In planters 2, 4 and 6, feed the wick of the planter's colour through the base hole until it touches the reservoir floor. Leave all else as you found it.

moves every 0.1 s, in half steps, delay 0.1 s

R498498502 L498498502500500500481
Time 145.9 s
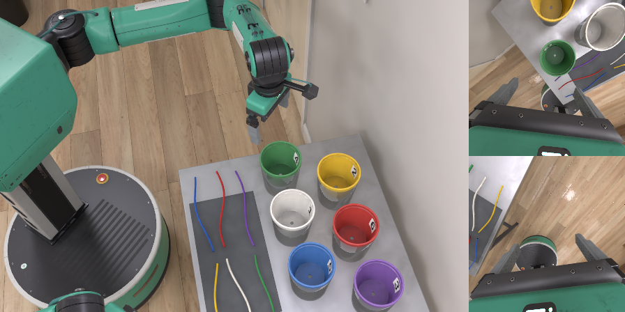C558 R424750302500600500443501418110e336726289 L499744424500600500443500418110e475728505

L492500488500504500500e502494488
L483504471500512500460
L469508446500522500462e503468470
L458514424500530500460e504452456
L452512413500534500475e502442443
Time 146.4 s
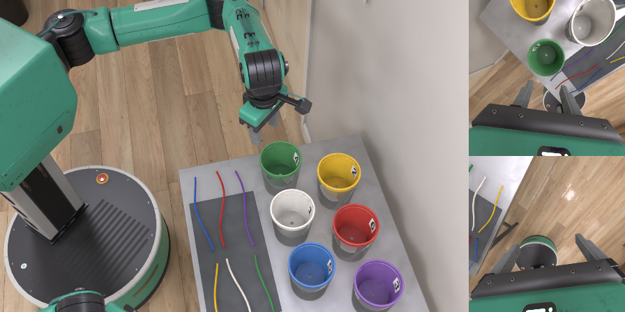C558 R424751302500600500443501418110e336726288 L494746415500600500434500425043e476725502

L447516406498538500488e502458431
L449516406498538500500e501482423
L449516406500538500500e501500415
L449518406500538502500e497506410
L449518406498538500500e492502407
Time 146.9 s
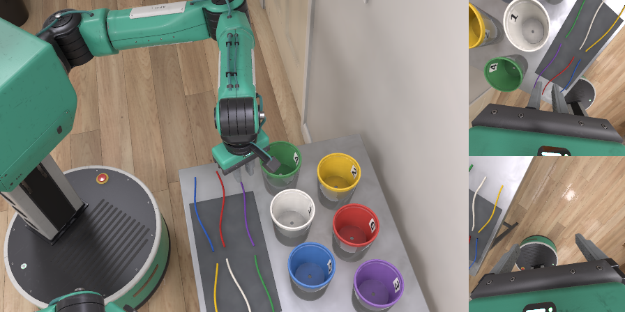C558 R424750302500600500443501418110e336726289 L481750391500600501413500451020e476716484

L449518406498538500500
L449514408498538500500
L451520410500538500500
L452532413500538500500
L460550428498534500500
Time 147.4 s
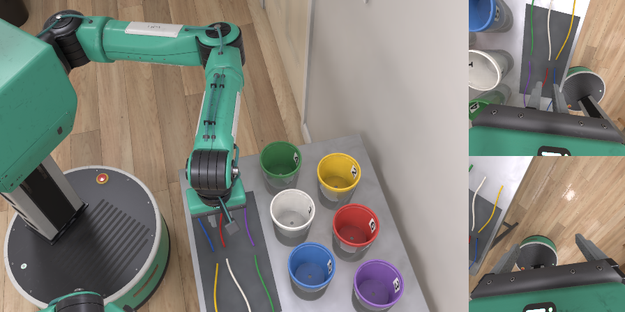C558 R423750302500600500443501418110e336726289 L468756366500600501401500484020e472718460

L472568450498528500500e486530453
L486584475498520500500
L495590491498514500500
L498580502498510500500
L499560504498508500500
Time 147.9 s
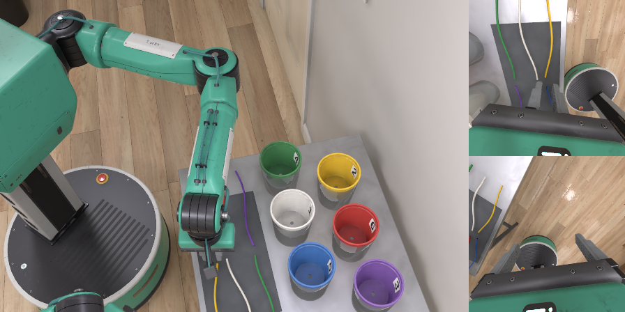C558 R423750302500600501443501418110e336726289 L463776356500600500400500505020e469727449

L499534504
L500514502
L500502502500500500500
hold
R500498502
hold
L497496504
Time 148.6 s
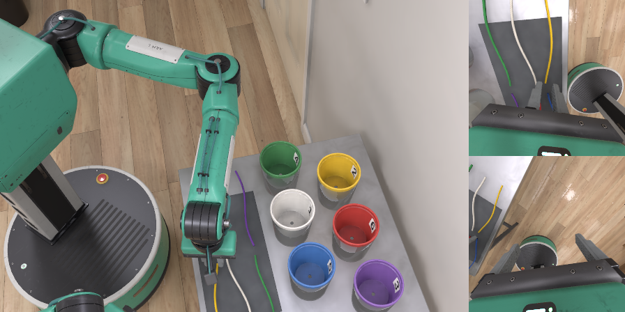C558 R423750302500600501443501418110e336726288 L463783356500600500400500508020e469732450

L497496506
L499496506
hold
hold
L500500502
L498510502
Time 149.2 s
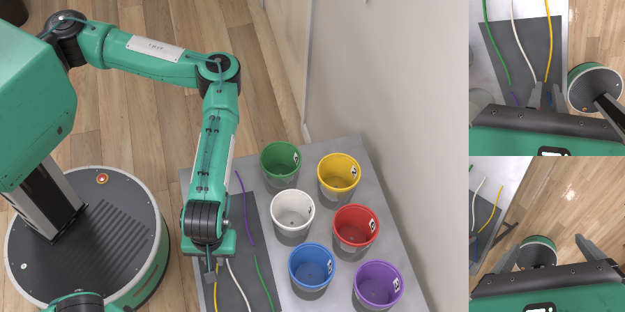C558 R423750302500600501443501418110e336726289 L463782357500600500400500508020e470732450

L498524502
L498538502e497518493
L500544502e497520493
L500540502e497520493
L498532502e498518500
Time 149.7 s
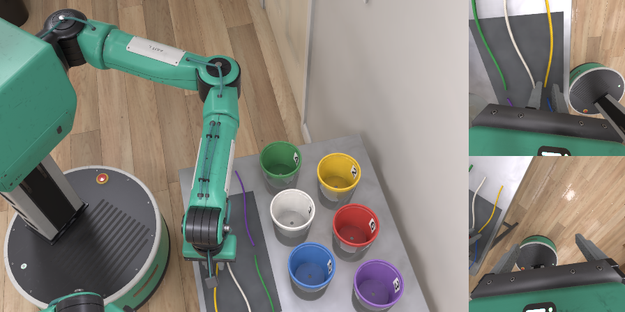C558 R423750302500600501443501418110e336725288 L463790356500600500400500508020e469735450

L500520502
L499514504
L500506502
hold
hold
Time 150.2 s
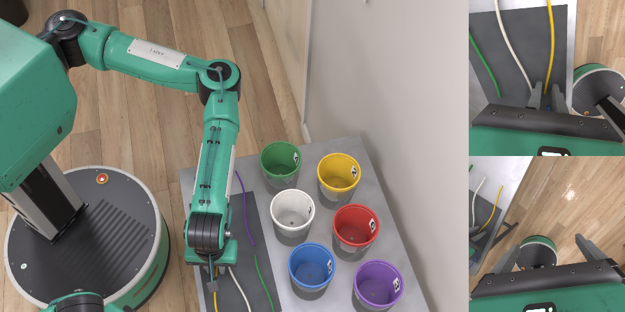C558 R423750302500600501443501418110e336726288 L463795356500600500400500507020e469737450

hold
L500498502500500500492
L500496502500500500480
hold
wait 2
L498492502
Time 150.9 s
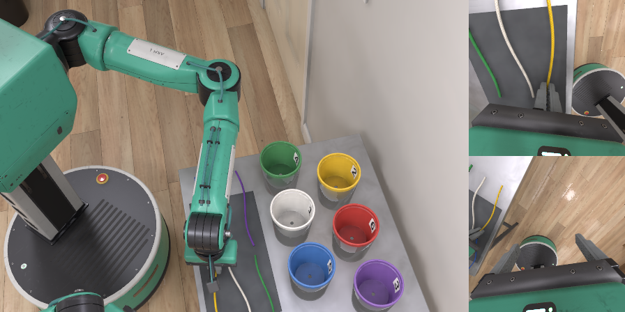C558 R423750302500600501443501418110e336726288 L463795356500600500400500508004e469737450

L500470502
L500442502
L499414504
L497398504
L500388502e497440495
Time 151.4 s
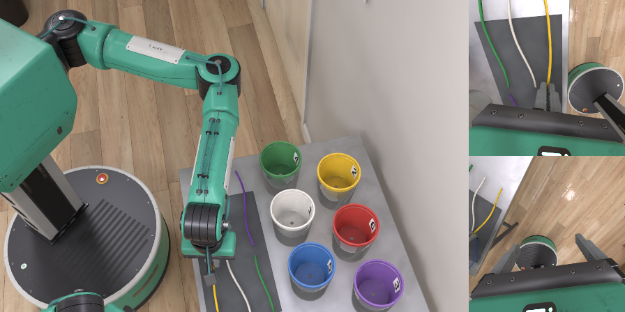C558 R423750302500600501443501418110e336726288 L463782356500600500400500507004e470733450

L500390500
L503392492499500494500
L505402485500500488500
L509422473499500484500
L510448465499500482500
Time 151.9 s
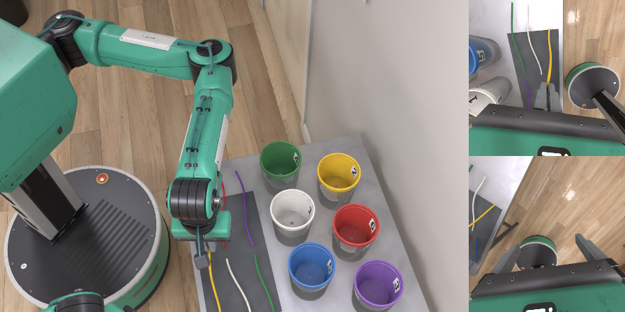C558 R423750302500600501443501418110e336726289 L464755354506600500400506507004e468717447

L509472469498502486500
L506484475
L505492481498500498500
L503492480
L504492478
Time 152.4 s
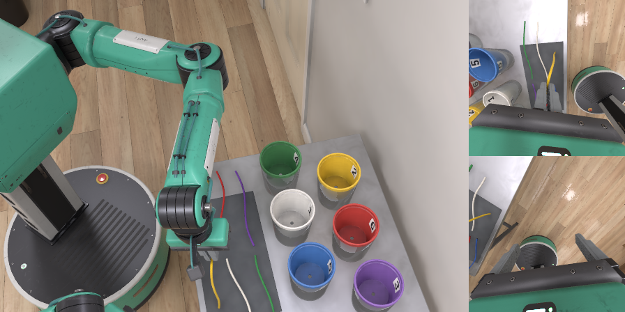C558 R423751302500600501443501418110e336726289 L466749346513599499401513508004e463712439

L504492478
L503492480
L503488482
L502468486e481478480
L501442492
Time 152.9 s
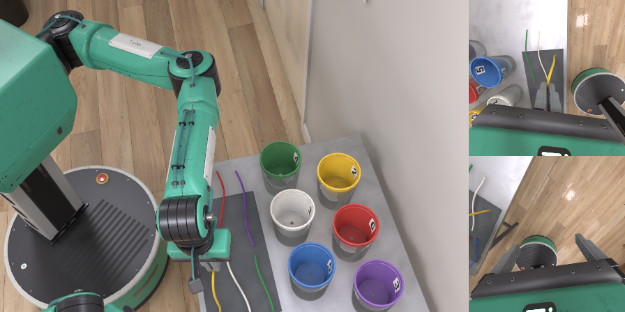C558 R423751302500600501443501418110e336726289 L467747340513599499401513508004e459711433

L500416500
L499400504
L499390504
L497394504
L497410504
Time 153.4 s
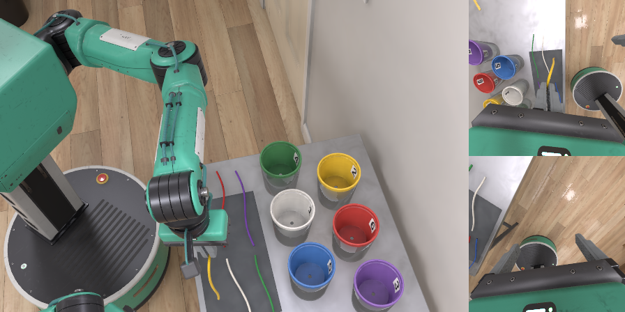C558 R423751302500600501443501418110e336726288 L468723339513599499401513508004e452699429

L499432504e463460479
L499462504
hold
hold
hold
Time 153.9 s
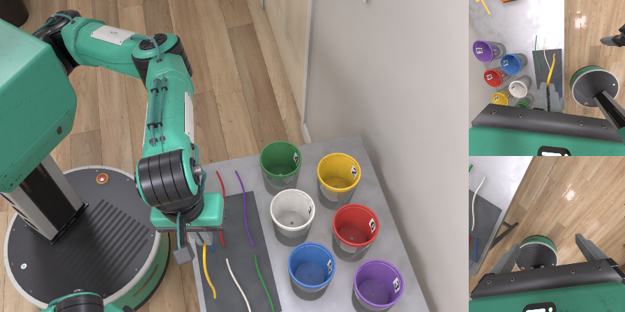C558 R423750302500600501443501418110e336726289 L467711339514599499401514508004e446690426

L499498504
hold
hold
hold
hold
